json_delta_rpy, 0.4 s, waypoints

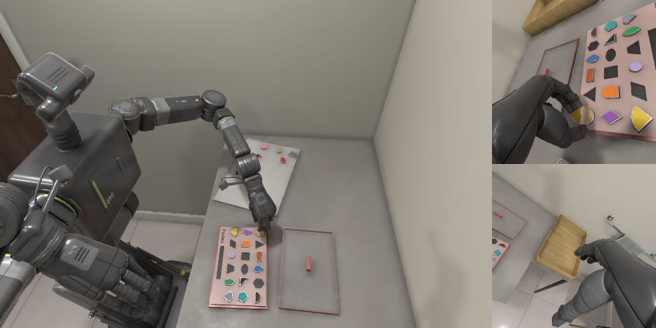R 313 -340 498, 0 0 -100, 100 0 0, 96, tips 15 -12 123, 21 106 124, 4 106 125, -13 107 122, -28 104 102. L 468 123 63, 0 0 -100, -62 78 0, 25, tips 16 -24 124, 24 -63 125, 6 -64 125, -10 -41 61, -21 -40 55. Base. Camera 590 -538 1019, -17 70 -70, 98 19 -4

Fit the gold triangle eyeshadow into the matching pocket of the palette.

{"right": {"position": {"x": 0.3, "y": -0.7, "z": -0.4}, "rotation": {"roll": 0.1, "pitch": 0.0, "yaw": 0.0}}, "left": {"position": {"x": 4.3, "y": -50.8, "z": -20.3}, "rotation": {"roll": -0.2, "pitch": -0.3, "yaw": -0.5}, "grip": 0.10, "thumb": {"thumb_x": 0.8, "thumb_y": -6.8, "thumb_z": -1.1}, "index": {"index_x": -0.9, "index_y": 2.4, "index_z": -0.5}, "middle": {"middle_x": -0.1, "middle_y": 2.8, "middle_z": -0.9}, "ring": {"ring_x": 0.0, "ring_y": -0.1, "ring_z": -0.1}, "little": {"little_x": 0.2, "little_y": 0.0, "little_z": -0.1}}, "base": {"forward": 0.1, "left": 0.0, "turn_left": 0.0}}
